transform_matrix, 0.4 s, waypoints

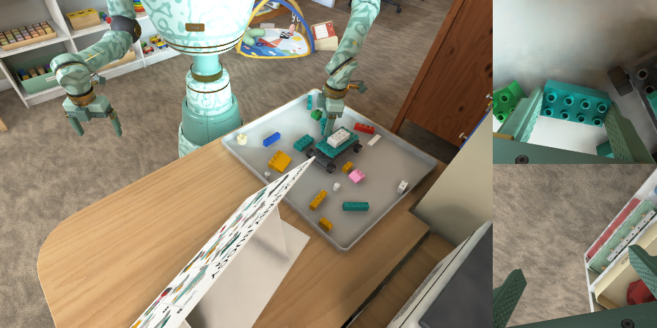R 372 -294 819, 0 0 -100, 0 100 0, 110. L 303 424 808, 0 0 -100, 100 -3 0, 62. Base. Camera 1057 169 1440, -67 0 -74, -2 100 1
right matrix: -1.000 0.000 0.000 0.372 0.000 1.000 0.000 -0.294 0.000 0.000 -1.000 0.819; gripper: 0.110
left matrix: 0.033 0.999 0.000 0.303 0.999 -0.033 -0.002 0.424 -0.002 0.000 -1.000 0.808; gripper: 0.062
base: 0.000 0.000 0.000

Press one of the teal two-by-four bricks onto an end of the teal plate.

right matrix: -1.000 0.000 0.000 0.372 0.000 1.000 0.001 -0.294 0.000 0.001 -1.000 0.819
left matrix: -0.192 0.981 0.003 0.314 0.981 0.192 0.001 0.430 0.000 0.003 -1.000 0.869; gripper: 0.051
